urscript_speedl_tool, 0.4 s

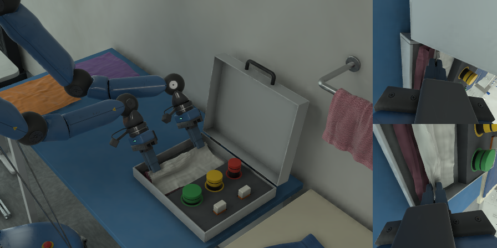R -99 1153 1261, 39 79 -47, 50 -61 -61, 8. L 47 1153 1380, 39 79 -48, 49 -61 -61, 3. Base. Camera 1198, 0 61 79, 100 0 0

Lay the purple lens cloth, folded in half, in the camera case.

speedl(in_tool([0.000, 0.000, 0.000, 0.00, 0.00, 0.00]), a=5) # right
rq_move(207) # right
speedl(in_tool([0.000, 0.001, -0.001, 0.00, 0.00, 0.00]), a=5) # left
rq_move(206) # left
set_base([0.000, 0.000, 0.000])
